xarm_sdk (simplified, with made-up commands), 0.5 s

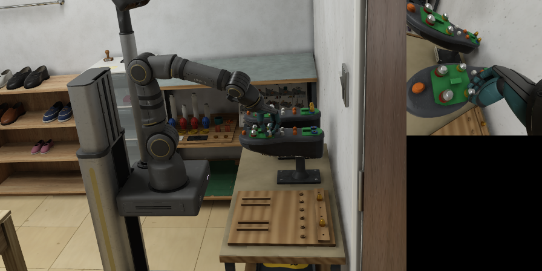R 420 3 188, -1 0 -100, 81 58 -1, 8, tips 6 30 103, 20 49 105, 6 51 104. Base. Camera 515 -1448 790, -20 90 -38, 98 17 -11
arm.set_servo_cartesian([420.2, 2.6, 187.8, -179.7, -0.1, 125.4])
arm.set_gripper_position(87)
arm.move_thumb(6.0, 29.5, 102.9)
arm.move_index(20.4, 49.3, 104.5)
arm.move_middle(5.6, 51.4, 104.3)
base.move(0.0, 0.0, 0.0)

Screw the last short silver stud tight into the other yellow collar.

arm.set_servo_cartesian([420.8, 2.0, 187.9, -180.1, 0.0, 120.8])
arm.set_gripper_position(0)
arm.move_thumb(20.4, 49.6, 96.0)
arm.move_index(17.7, 39.7, 100.8)
arm.move_middle(5.0, 42.6, 100.5)
base.move(0.1, 0.1, 0.0)
